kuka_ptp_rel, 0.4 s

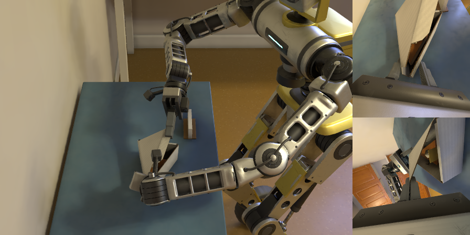R joints 52 36 -69 114 -136 34 113, 463 47 887, 46 79 -40, -27 -31 -91, 1. L joints 61 20 -49 39 -81 91 -120, 551 118 789, -19 -73 -66, -81 50 -31, 42. Torso joints 330. Base. Camera 870 1052 1835, -30 -71 -63, -92 39 0

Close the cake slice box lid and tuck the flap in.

R: PTP_REL {A1 6.17, A2 0.95, A3 -6.04, A4 -0.06, A5 0.65, A6 0.32, A7 -10.84}
R: GRIP(0.0)
L: PTP_REL {A1 -0.04, A2 -0.06, A3 -0.02, A4 -0.14, A5 -0.03, A6 -0.06, A7 -0.13}
L: GRIP(41.5)
SET_torso({t1 1.0})
